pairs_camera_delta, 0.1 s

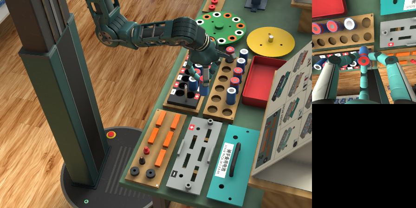R 158 -84 1381, 8 68 73, -83 45 -32, 26, tips 0 -22 152, 18 10 152, -18 10 152. Base. Camera 1114, -8 -67 -74

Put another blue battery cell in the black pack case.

position x=-32 y=-14 z=+18 rotation rx=+0.7 ry=+2.2 rz=+2.6 grip=-15 thumb thumb_x=+0 thumb_y=+16 thumb_z=-8 index index_x=-19 index_y=-12 index_z=-10 middle middle_x=+18 middle_y=-11 middle_z=-11 | base forward=+0 left=+0 turn_left=+0.0
